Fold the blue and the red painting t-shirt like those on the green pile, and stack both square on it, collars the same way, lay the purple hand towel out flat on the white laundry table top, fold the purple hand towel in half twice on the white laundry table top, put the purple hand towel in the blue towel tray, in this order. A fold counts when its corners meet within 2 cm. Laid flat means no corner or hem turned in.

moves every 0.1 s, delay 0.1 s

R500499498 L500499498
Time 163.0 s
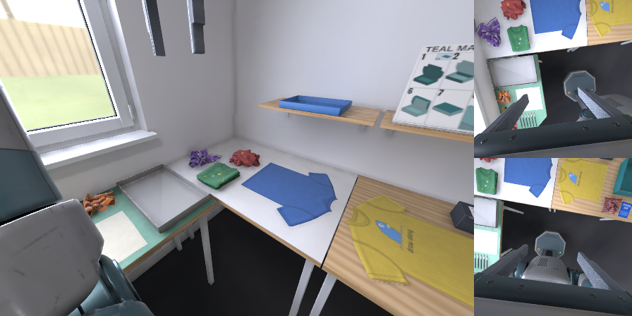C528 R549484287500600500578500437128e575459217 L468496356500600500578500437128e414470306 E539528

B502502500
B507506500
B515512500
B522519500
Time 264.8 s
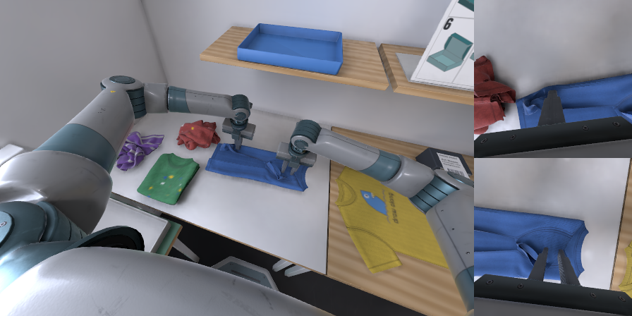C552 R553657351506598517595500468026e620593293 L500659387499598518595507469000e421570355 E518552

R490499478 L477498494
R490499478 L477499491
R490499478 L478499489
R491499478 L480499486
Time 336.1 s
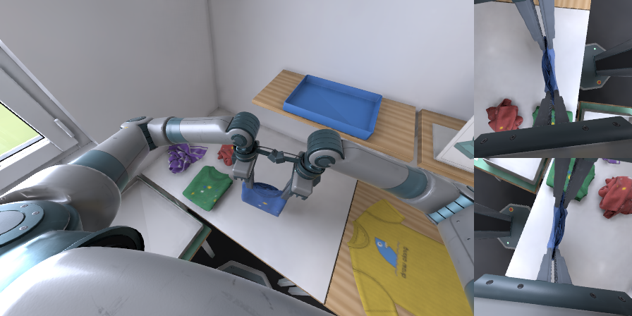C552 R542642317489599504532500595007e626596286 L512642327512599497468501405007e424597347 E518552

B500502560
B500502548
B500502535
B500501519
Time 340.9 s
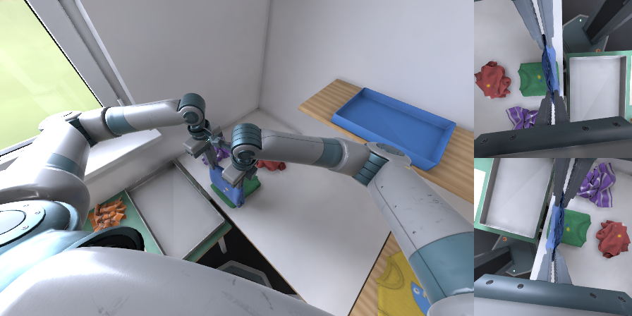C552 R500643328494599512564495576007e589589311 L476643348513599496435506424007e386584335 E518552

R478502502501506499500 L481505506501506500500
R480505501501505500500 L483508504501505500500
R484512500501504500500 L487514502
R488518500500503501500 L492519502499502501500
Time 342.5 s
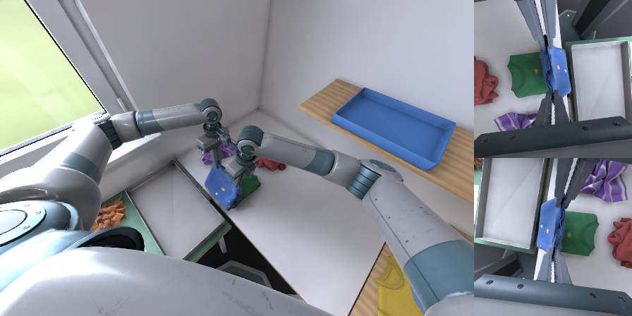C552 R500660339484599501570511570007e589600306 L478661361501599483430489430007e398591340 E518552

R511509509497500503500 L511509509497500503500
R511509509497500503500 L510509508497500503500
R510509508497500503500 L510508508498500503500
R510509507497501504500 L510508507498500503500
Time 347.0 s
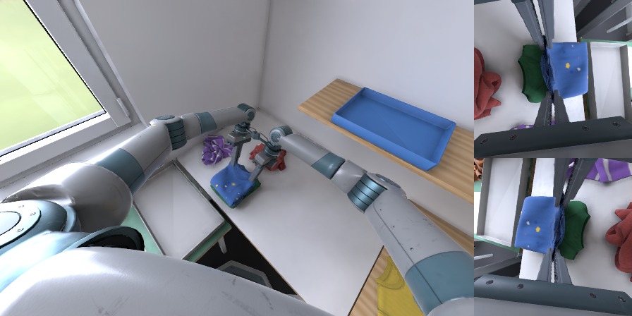C552 R518681355463591480565540565007e592608300 L495681378480591463435460435007e446598348 E518552

R506508505498500503500 L506508504498500503500
R505508503498500503500 L505507503499500503500
R504506502498500502500 L504506502499501502500
R503506501498500502500 L502505501499501502500
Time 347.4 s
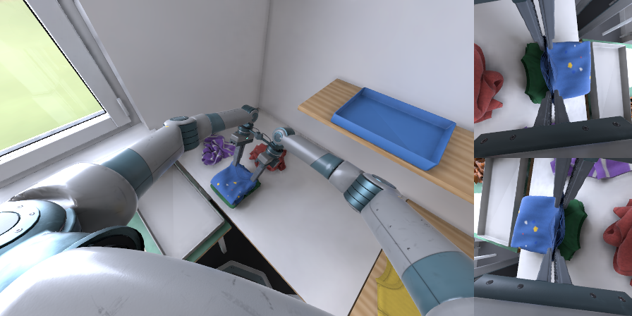C552 R519684357460589478563544563007e590609300 L498684380477589460437455437007e456598348 E518552

R503504502 L502503501
R502503501499500501500 L501502500499500502500
R501501500 L501501500
hold
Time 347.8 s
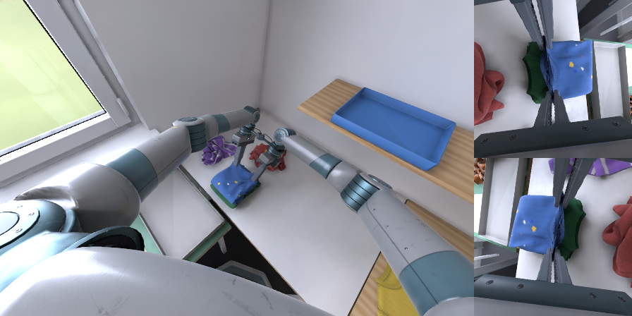C552 R520686358458588476563547563007e588609301 L498686381476588459437453438007e463598347 E518552

hold
R500499499
hold
hold
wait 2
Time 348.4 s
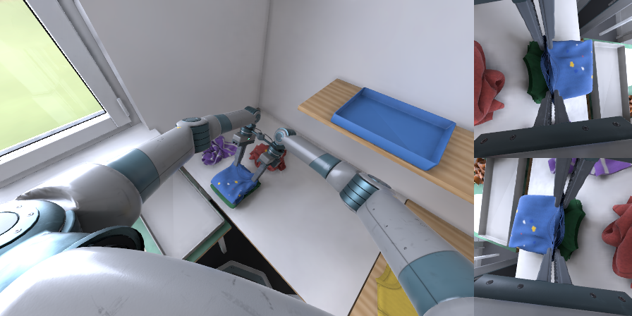C552 R521687358458588476562547562007e588609301 L499686381475587458438453438007e465598346 E518552

L499499497
hold
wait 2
R500499497 L499498496
R500500496499500501500 L498498495
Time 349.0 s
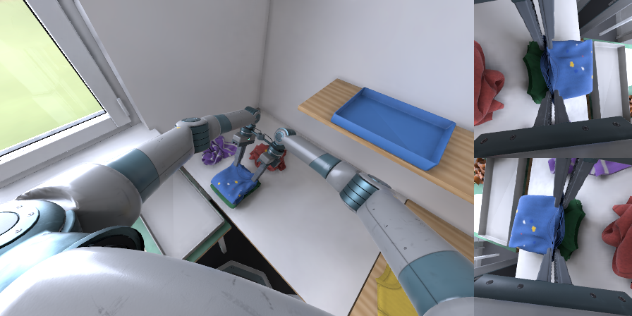C552 R521686358458588476562547562007e588609301 L499687381475587459437453438007e465598346 E518552

R499501493 L497499493
R498501492498501502500 L497500491499500500500
R497501491 L496501490498500501500
R498501491498500501500 L497501490
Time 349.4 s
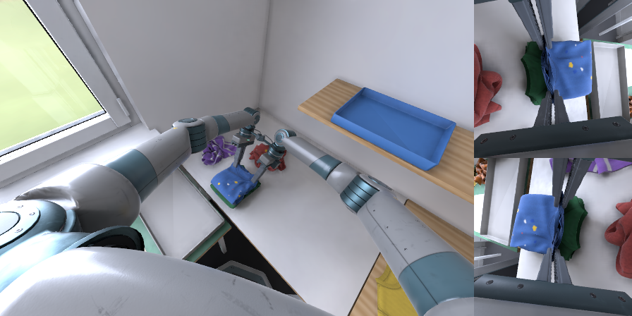C552 R520687357457587475562549561007e588610300 L498687379475587458437452438007e462599346 E518552

R498501492499500501500 L498500491
R499501493 L498500493499500501500
hold
hold
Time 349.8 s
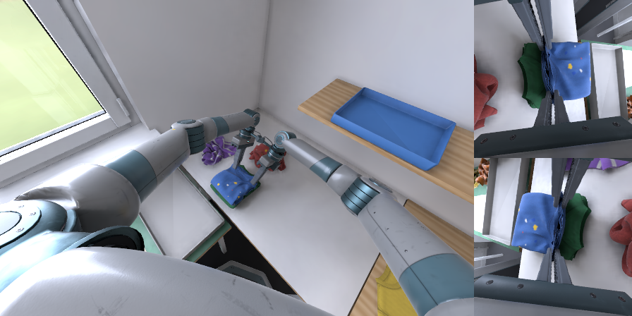C552 R519688355456586474562550561007e589611299 L497687377474586457438451439007e461600346 E518552

hold
hold
L500499498
R501499500 L501499499
R502499501499499500500 L502498500
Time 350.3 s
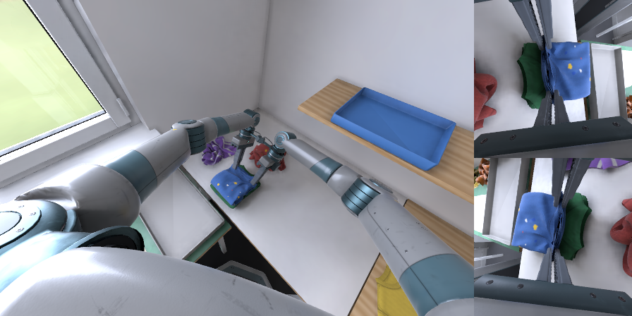C552 R519688355456586474562550561007e589611299 L497688377474586456438450439007e461600346 E518552

R503498502 L503498501
R504498503 L503498502
R504498503 L504498503
R504498503
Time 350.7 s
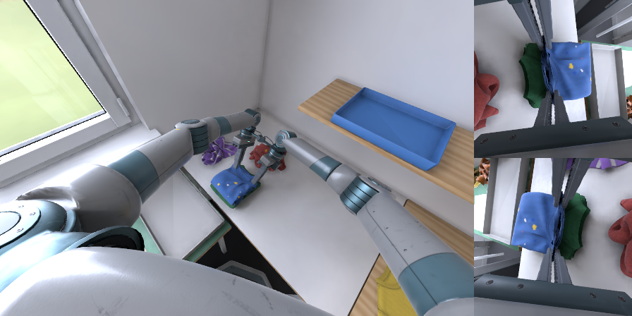C552 R521688356456586473561551561007e588611299 L498687378474586456438450439007e464599346 E518552

L503497501
R502498501
hold
hold
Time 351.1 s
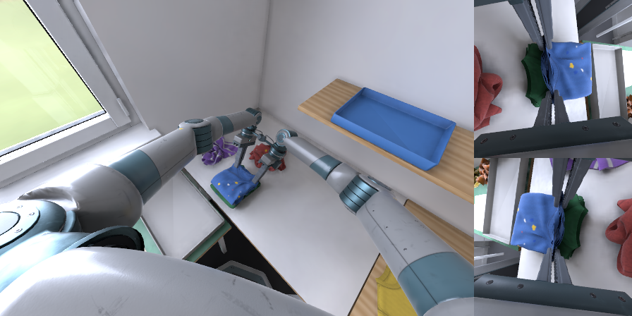C552 R521687357456586473561551561007e588610300 L499687379474586456438450439007e467598345 E518552

hold
hold
R500499498500500500513 L499499498500500501513
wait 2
L500498497
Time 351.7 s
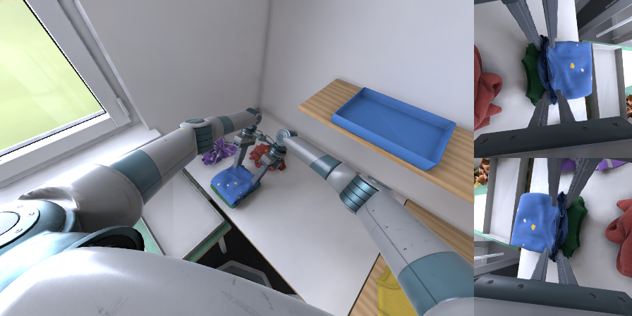C552 R521687357456586473561551561020e588610300 L499687379473586456439450439020e468598345 E518552

hold
hold
hold
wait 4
R503498502501500499504 L502498501501500499504
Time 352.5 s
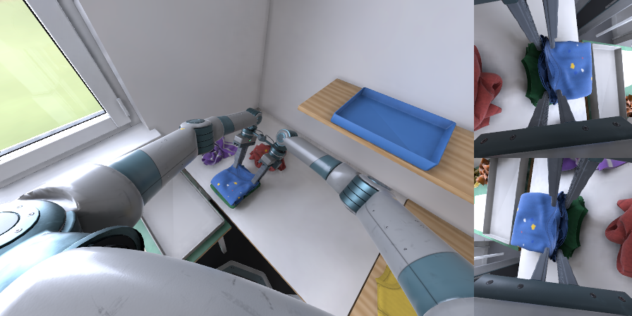C552 R521687356456586473561551561020e588610300 L499687379473586456439450439020e468598345 E518552

R505497505503500498500 L506497504502499497500
R509496508504500496500 L509495507504499496500
R511496510505500495500 L511495508505499495500
R513495512507500494500e506489505 L512494510507500493500
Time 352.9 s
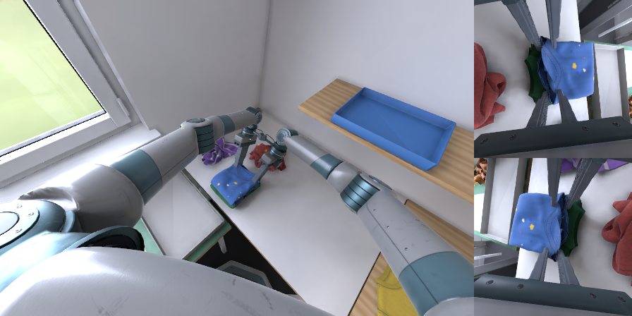C552 R523687358458587475562548562024e589609300 L501687381475587458438452438024e468598345 E518552

R515494513508500493500 L514494512508500492500
R517492514510500491500 L515492514509500491500
R517491515510500490500 L516491514510500490500e481494506
R516489515511500489500 L515489514511500489500
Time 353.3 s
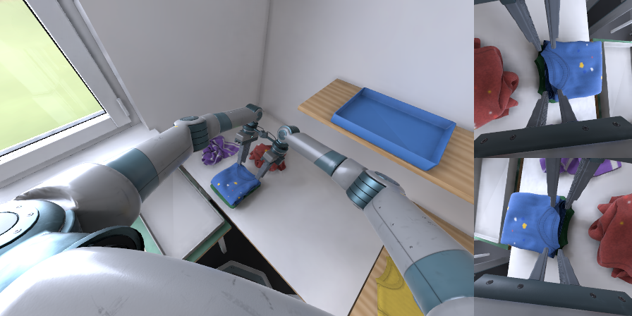C552 R528685363465592483566537566024e592606301 L506685385483592465434463434024e463597347 E518552

R515487514511500489500 L515487513511500488500
R513486512511500489500 L513485511510500489500
R511485509510500490500 L511484509509500490500
R509485507508500492500 L508485507508500491500
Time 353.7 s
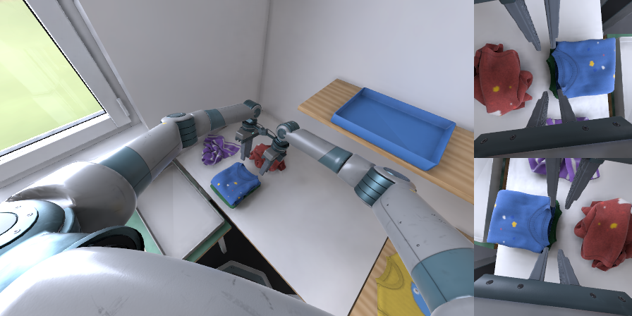C552 R533682368477597495569520569024e596602302 L511682390494597478431480431024e453595349 E518552

R507486505506500493500 L506486505507500493500
R505489503505500495500 L505488504505500494500
R503490502504500496500 L503490502504500496500
R503493501 L502493500
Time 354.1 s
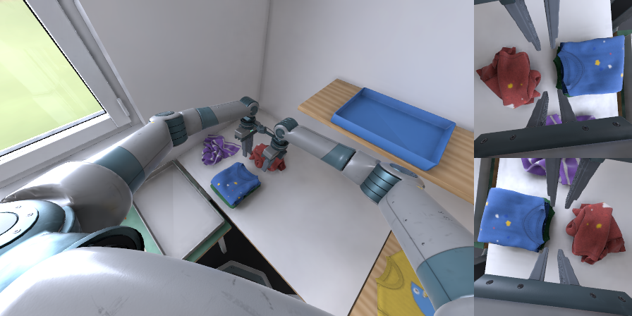C552 R535677370486599503570508571024e598599303 L513677393503599486429492430024e445595350 E518552

L501496499
hold
hold
hold
hold
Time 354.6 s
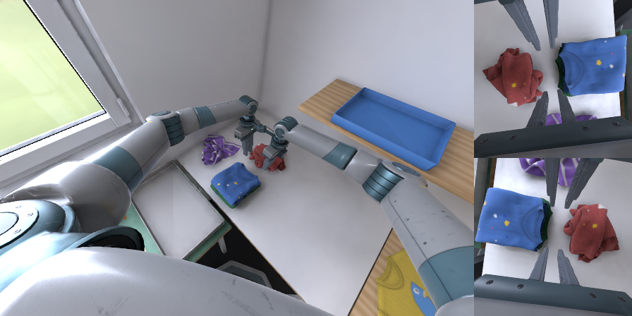C552 R536676371487599505571505571024e599598303 L513676393505599488429495429024e443594350 E518552

L500499499
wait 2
R501499500501500499526 L498497498500499499526
R502499501502500498500 L495494496500498499500
R503499502502500497500 L491492495500497499500
R504499503502500497500 L490490493500497499500
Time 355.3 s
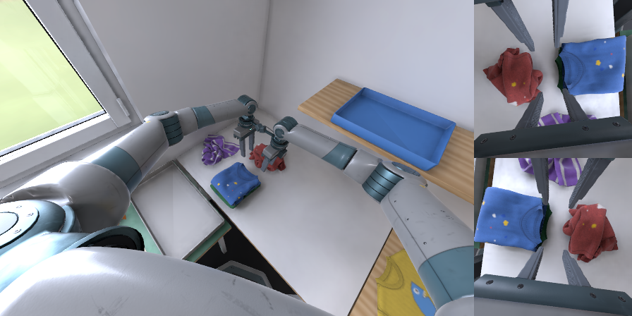C552 R536676371489599506571504571050e599598303 L512675393506599488430495429050e442594350 E518552

R505499504503500497500 L488489492500496499500
R507499505503500497500 L486487491501496499500
R508499506504501496500 L483485490501495498500
R509499507504501495500 L481483489500494498500
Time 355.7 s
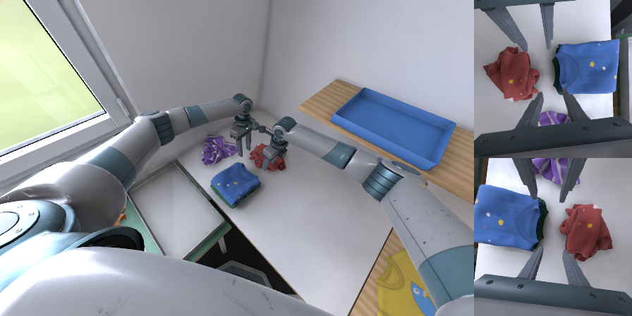C552 R538676373492599509571499571050e599597303 L508672390507599489433497425050e435594349 E518552

R509499508505500494500 L478482487500493498500
R510499510506500493500 L476481485500492498500
R512499511506500493500 L474480482500492498500
R513500512506500492500 L473479479500491497500e460492493
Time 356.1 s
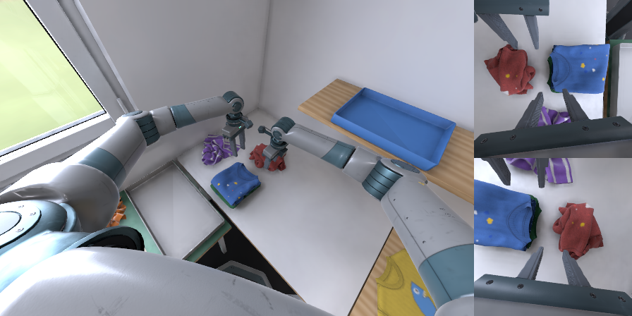C552 R541676376499599515571490570050e599597304 L501666386511599491440499420050e423593348 E518552

R514500512507500492500 L473479477500491497500
R514501513507501492500 L473479475500490497500
R515501512507501492500 L473480474499490498500
R515501512507501492500e495496504 L474481473499489499500
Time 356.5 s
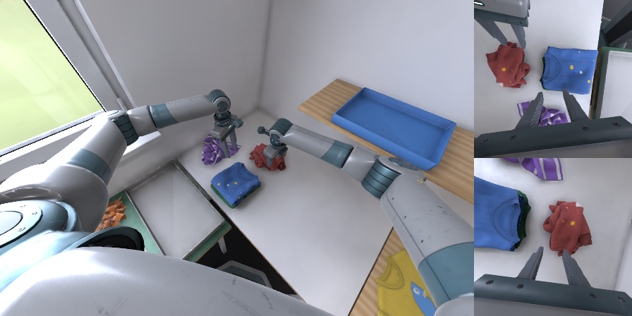C552 R546677381508597522570479568050e598596305 L492659379515599493449502414050e408590345 E518552

R514502512506500492500 L475483474498490499500
R513503512506500493500 L477484475498490500500
R512506510505500494500 L478486476498491500500
R511509509504500495500 L480488478498492500500
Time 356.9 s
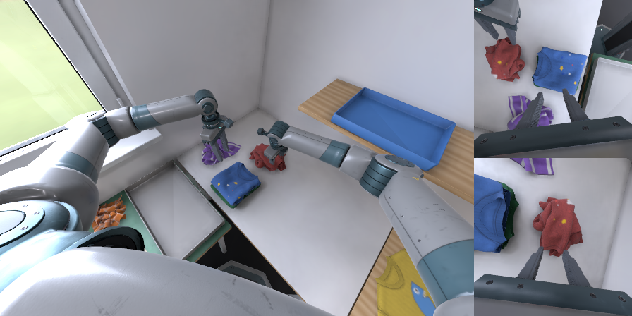C552 R550678386517594528568468566050e597595306 L484654371517598494460501408050e396588340 E518552

R510512508503500496500 L482490481498493499500
R509513507503500496500 L485491483499494499500
R508513505503501497500 L487492485499494500500
R507511504502501497500 L489493487499495500500
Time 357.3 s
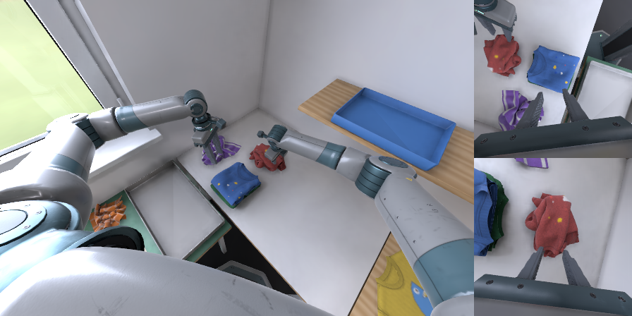C552 R554682389522592532566462565050e594596306 L477651365518598494468500405050e388586336 E518552

R506509503502500498500 L491494489499496500500
R504507503502500498500 L492495490499497500500
R503505501
hold
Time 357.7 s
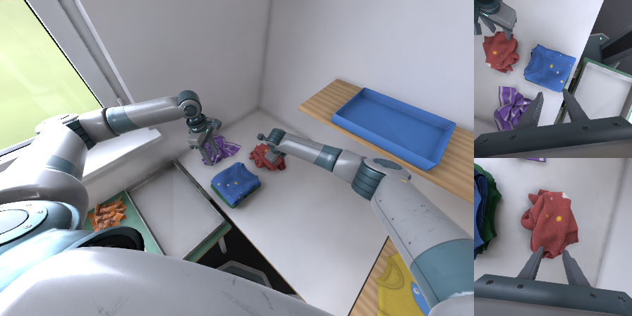C552 R555686390524591533565459564050e592598306 L474649362519598494472499404050e384585333 E518552

hold
R501499499
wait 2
R501501499
R502503500
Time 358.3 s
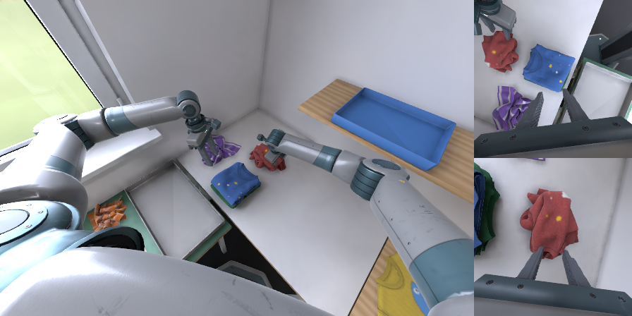C552 R555686391524591534565459564050e592599306 L474649361519598494472499404050e383585333 E518552

R503508501
R504511502
R505514502
R505514502
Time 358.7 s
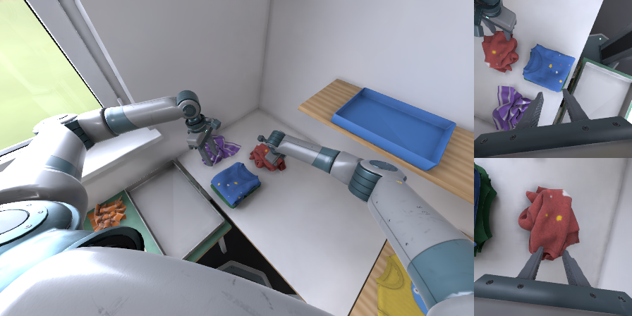C552 R556689391524591534565459564050e591600306 L474649361519598494472499404050e383585333 E518552

R504511502500499500500
R503508501
hold
hold
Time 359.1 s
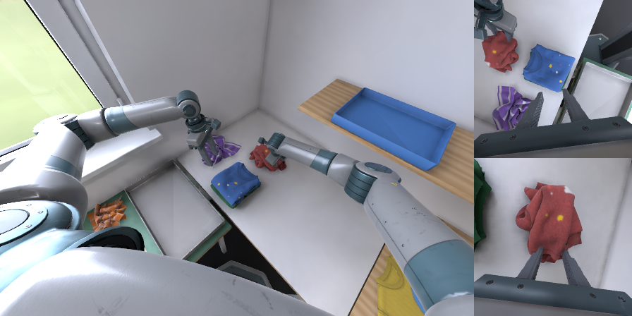C552 R557693392524591534565459564050e589602305 L474649361519598494472499404050e383585333 E518552

hold
R501499499
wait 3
R500499499500500501490
R500499499500500501490
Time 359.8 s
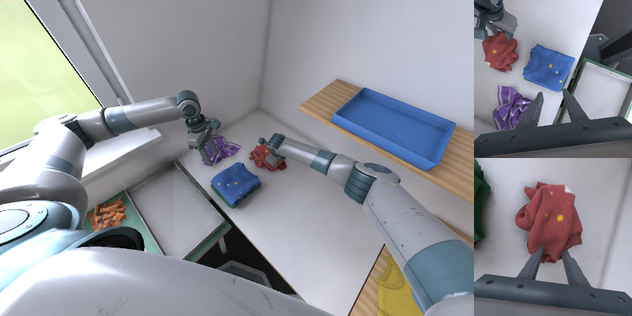C552 R558693393524591534565459564048e589602305 L474649361519598494472499404050e383585333 E518552

R501499499500500500490
R501499498500500500490
R500498498500500500496
hold
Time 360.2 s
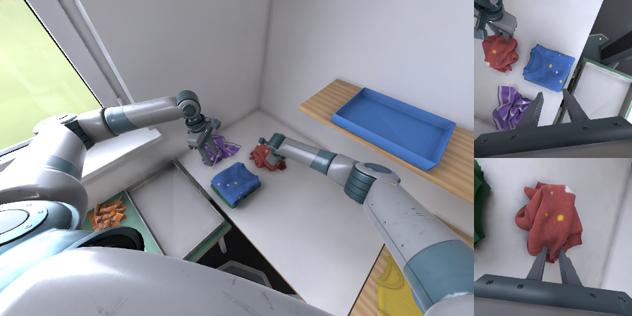C552 R558694393524591534565459564028e589602305 L474649361519598494472499404050e383585333 E518552

hold
R501499499
hold
hold
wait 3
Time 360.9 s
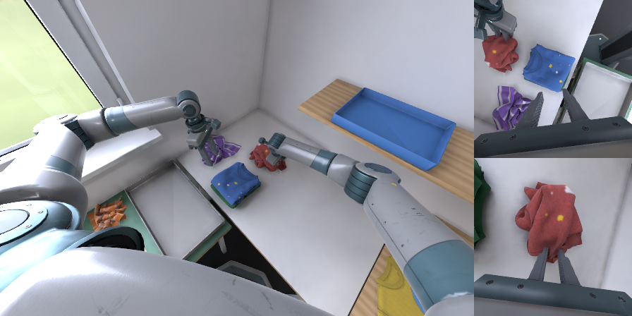C552 R558693393524591533565459564026e589602305 L474649361519598494472499404050e383585333 E518552

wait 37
R500499499500500500490
R500499499500500500490
R500499498500500500493
R501498498500500500492
hold
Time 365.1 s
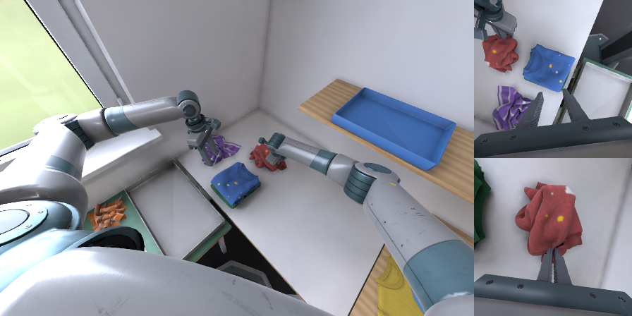C552 R557694393524591533565460564006e589602305 L474649361519598494472499404050e383585333 E518552

R501499499500500500495
hold
R500499499
hold
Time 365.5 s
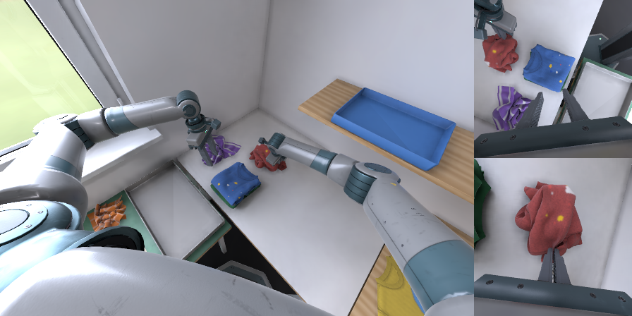C552 R558694393524591533565460565004e589602305 L474649361519598494472499404050e383585333 E518552

hold
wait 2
R502496497501500500500
R503493495501500501500
R505491493
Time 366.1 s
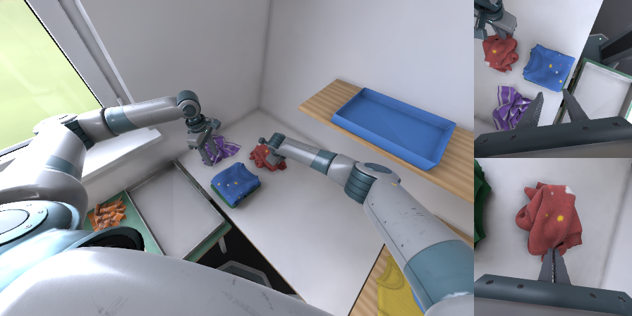C552 R558693392524591534565459564004e589602305 L474649361519598494472499404050e383585333 E518552

R505490492501499501500
R506489491502499501500
R507487490502499502500e519494496
R507486489e521492494
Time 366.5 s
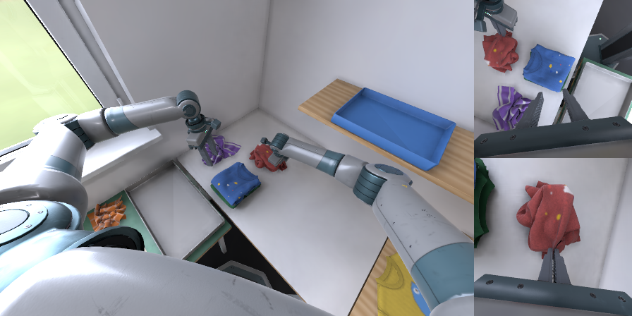C552 R559690390522591535565459564004e594601304 L474649361519598494472499404050e383585333 E518552

R508484488502499502500
R509483485502499502500
R510482484502499502500
R511480482503499503500
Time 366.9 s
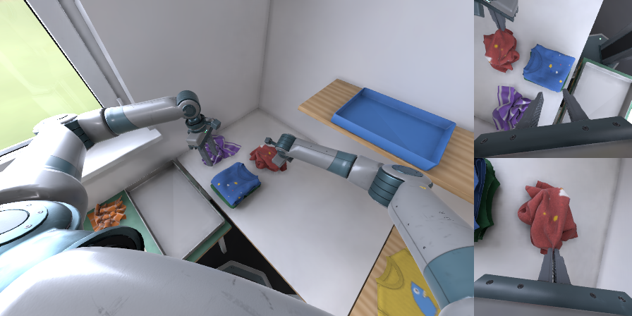C552 R562685386520590538565459564004e602599301 L474649361519598494472499404050e383585333 E518552

R512478480503498503500
R512477478503497504500
R513476476502496504500
R513476473502495505500
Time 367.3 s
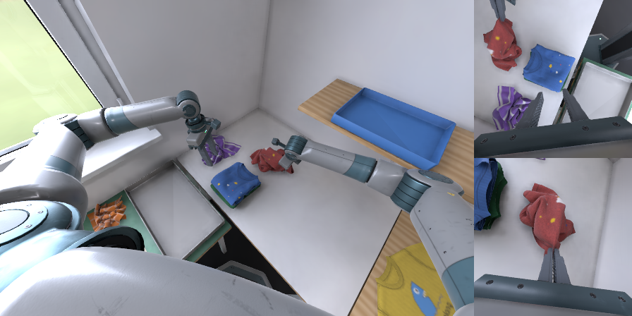C552 R565678380516590541565459564004e613596296 L474649361519598494472499404050e383585333 E518552

R514476470502495505500
R513476468502495505500e538486474
R513475468502494505500
R511475469502494505500
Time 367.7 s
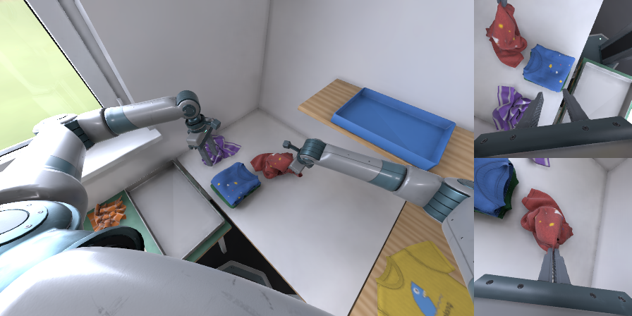C552 R570670371508589545563461567004e626593288 L474649361519598493472499404050e383585333 E518552

R509475470502494505500 L500499499
R505474472502494506500
R503473474502494507500
R500473477502494507500
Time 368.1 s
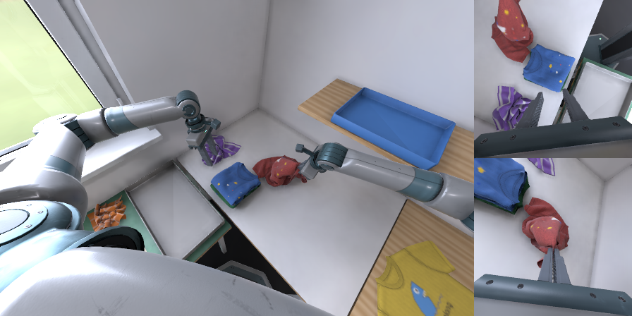C552 R572662361500588547561463570004e637588279 L474649361519598494472499404050e383585333 E518552

R499474478502495508500
R498475480502495507500
R497476481502495507500
R496478484502495506500
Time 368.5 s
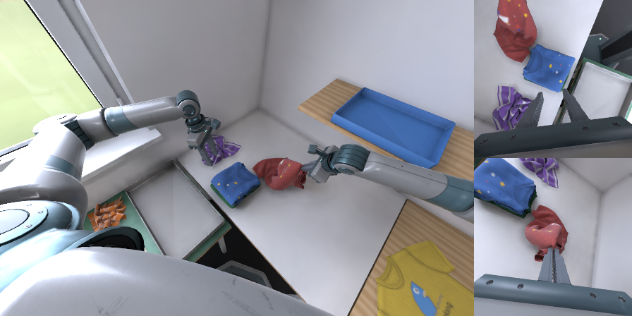C552 R572653354490587549559466573004e645584270 L474649362519598494472499404050e382585333 E518552

R495480485502496506500
R496482487502497505500
R495483488501497505500
R496485490501497504500
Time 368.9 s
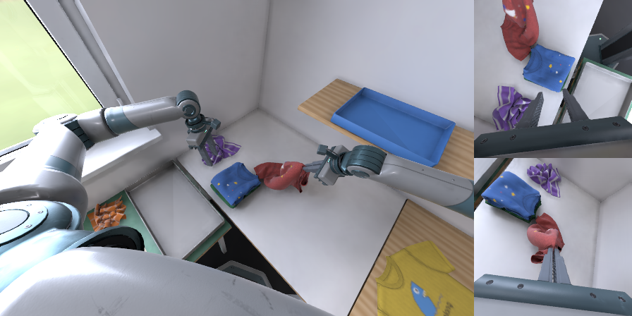C552 R571647350482585550558468575004e649582264 L474649362519598494472499404050e382585333 E518552

R496486491501497504500
R496488492501498503500
R497489493501498503500
R497492495
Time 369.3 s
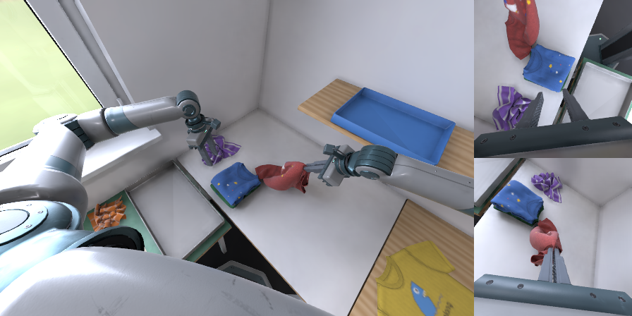C552 R569642347477583550557470576004e652580261 L474649362519598494472499404050e382585333 E518552

hold
hold
hold
hold
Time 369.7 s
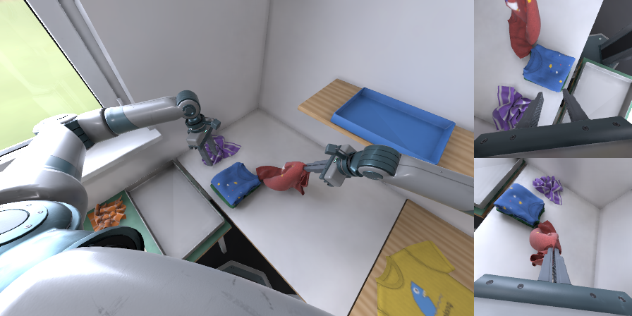C552 R569641346475583551557470577004e652579260 L474649362519598494472499404050e383585333 E518552

hold
R500499499
hold
hold
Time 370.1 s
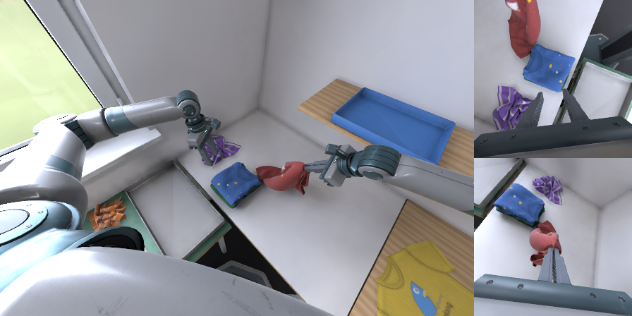C552 R569641346475583551557470577004e652579260 L474649362519598494472499404050e383585333 E518552

hold
B500500495
B500500483
B500500468
B500500454
